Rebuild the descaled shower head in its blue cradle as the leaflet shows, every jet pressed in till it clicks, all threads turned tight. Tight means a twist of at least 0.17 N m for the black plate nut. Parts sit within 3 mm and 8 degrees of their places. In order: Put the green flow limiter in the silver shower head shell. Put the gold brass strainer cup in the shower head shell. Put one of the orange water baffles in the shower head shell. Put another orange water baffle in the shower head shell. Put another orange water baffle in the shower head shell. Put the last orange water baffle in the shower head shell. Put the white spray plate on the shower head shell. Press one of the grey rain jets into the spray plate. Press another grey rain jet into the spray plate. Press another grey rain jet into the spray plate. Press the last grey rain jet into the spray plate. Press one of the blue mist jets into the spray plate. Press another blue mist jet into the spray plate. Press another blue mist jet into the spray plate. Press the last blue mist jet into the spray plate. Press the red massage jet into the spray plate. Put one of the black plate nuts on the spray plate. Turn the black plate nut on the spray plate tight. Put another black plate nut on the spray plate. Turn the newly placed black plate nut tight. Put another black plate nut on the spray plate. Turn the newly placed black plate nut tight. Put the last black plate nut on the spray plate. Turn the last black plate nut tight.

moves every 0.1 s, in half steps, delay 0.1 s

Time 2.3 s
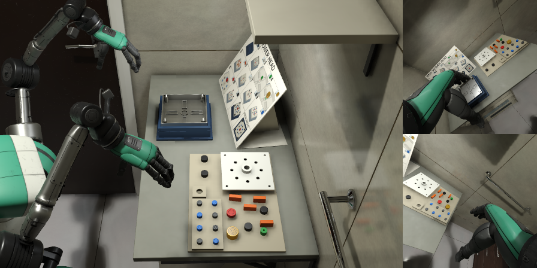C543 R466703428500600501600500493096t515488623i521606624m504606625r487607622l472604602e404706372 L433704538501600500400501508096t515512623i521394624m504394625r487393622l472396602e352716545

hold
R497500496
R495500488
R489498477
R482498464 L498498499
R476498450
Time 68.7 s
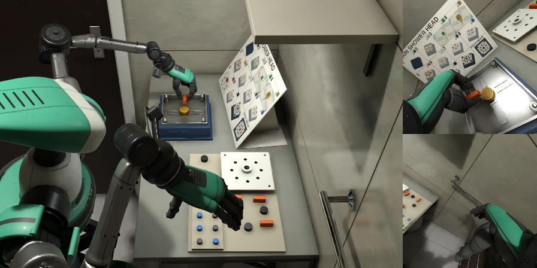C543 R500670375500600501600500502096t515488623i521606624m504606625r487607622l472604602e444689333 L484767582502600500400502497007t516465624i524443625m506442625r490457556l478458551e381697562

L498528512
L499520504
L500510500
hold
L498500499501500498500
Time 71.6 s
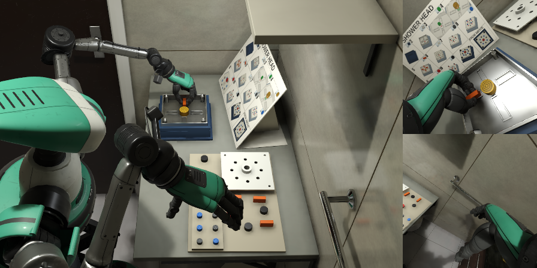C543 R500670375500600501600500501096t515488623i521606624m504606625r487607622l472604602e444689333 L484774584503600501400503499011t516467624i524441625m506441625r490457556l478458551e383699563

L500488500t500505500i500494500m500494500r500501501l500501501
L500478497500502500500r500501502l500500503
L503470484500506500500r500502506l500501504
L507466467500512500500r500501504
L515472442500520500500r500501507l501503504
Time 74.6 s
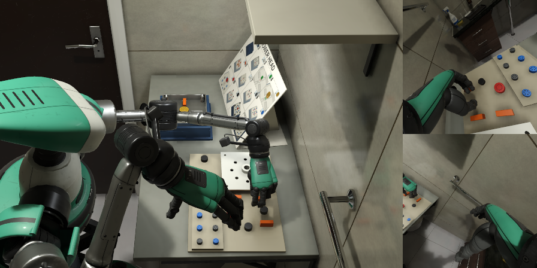C543 R500670375500600500600500501096t515488623i521606624m504606625r487607622l472604602e444688333 L544771459499600498488502599022t515472624i523435625m506434625r490460566l478461560e472739517

L533520457501514498500
L522522471501510498500
L513522488
L505516497
L502508501498500499500
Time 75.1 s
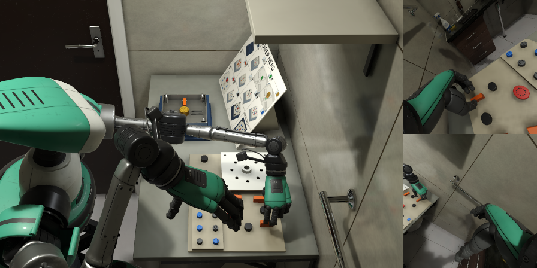C543 R500670375500600501600500501096t515488623i521606624m504606625r487607622l472604602e444689333 L551776451500600499497501600022t515472624i523435625m506434625r490460566l478461560e476735502

hold
hold
L500500500
hold
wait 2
L497506500500502500500
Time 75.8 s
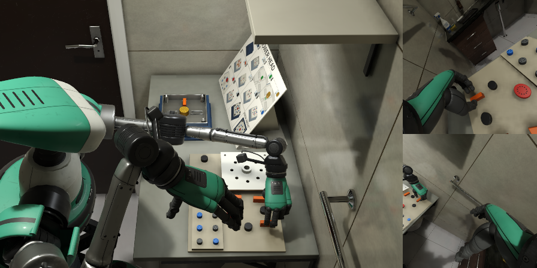C543 R500670375500600501600500501096t515488623i521606624m504606625r487607622l472604602e444689333 L551777451500600498498502600022t515472624i523435625m506434625r490460566l478461560e476735502

L497512500500504500500
L498518499
L500522500
L500520500
L500514500
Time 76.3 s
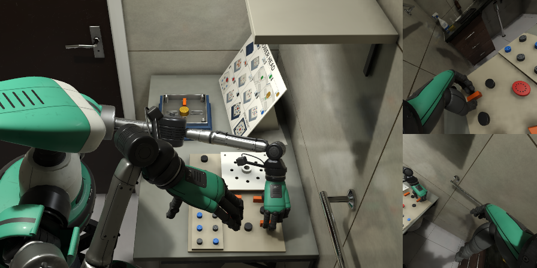C543 R500670375500600501600500501096t515488623i521606624m504606625r487607622l472604602e444689333 L551782451500600498499502600022t515472624i523435625m506434625r490460566l478461560e475737501

L500506500
L500504500
hold
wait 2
L498498499500502500500t500495500i500505500m500505500
hold
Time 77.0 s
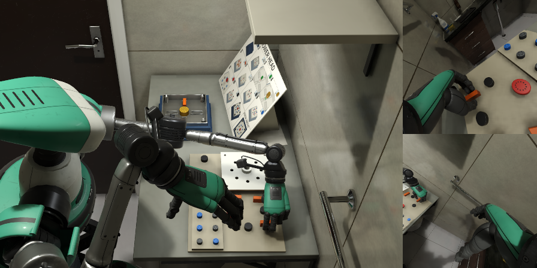C543 R500670375500600501600500502096t515488623i521606624m504606625r487607622l472604602e444689333 L551783451500600498499502600022t515472624i523435625m506435625r490460566l478461560e475737500

Li500505500m500505500
L500500500500498500500t500496500i500505500m500505500
Lt500496500i500505500m500505500
L500500500500500500500t500496500i500506500m500506500
Lt501497499i500502499m500502499
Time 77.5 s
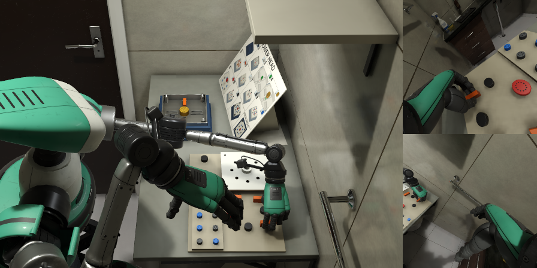C543 R500670375500600501600500501096t515488623i521606624m504606625r487607622l472604602e444689333 L551783451500600498499502600009t515466625i524442626m506442626r490460566l478461560e475737500

Lt501491497i499504498m500504497r500500498l501499498
Lt502485494i499506497m499505496r500500497
Ll501499497
L499498502t501486495i499508497m499507497r500500497
L499494502i498508497r500500497l500500498
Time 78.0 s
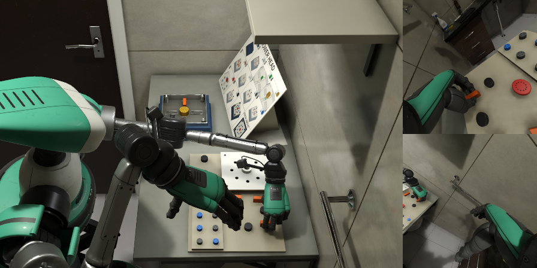C543 R500670375500600501600500502096t515488623i521606624m504606625r487607622l472604602e444689333 L551783451500600498500502600007t515465624i524443626m506442625r490460563l479460557e475737500

L500486500r500500497l500500498
L499476502498498499500
L491470514500494500500m500507497r500499497l500499498
L480468533500486500500
L469468552500478500500r500499497l500499498e473524603
